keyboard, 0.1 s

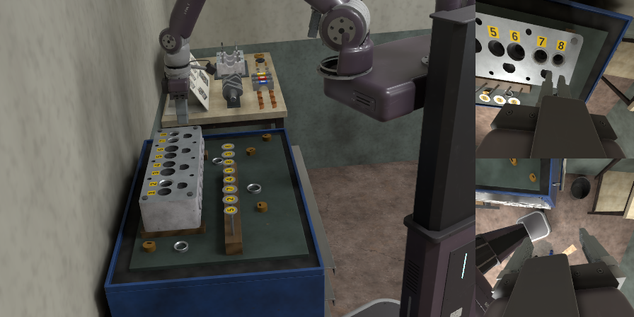R 215 454 1546, -25 97 -8, -30 0 95, 94. L -197 576 1297, -3 100 -1, -3 0 100, 13. Base. Camera 736, -4 48 87, 100 8 0

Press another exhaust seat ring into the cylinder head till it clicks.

L> d21 f5 j1 z32
